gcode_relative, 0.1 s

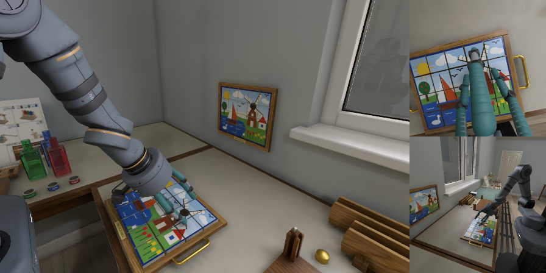R 465 -44 46, 49 -5 -87, 35 -91 24, 70. Base. Camera 218 -410 431, 63 68 -37, 73 -68 -1

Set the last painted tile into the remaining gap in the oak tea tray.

G91 G1 X0.1 Y0.4 Z10.4 A0.0 B0.0 C0.0 S70.2
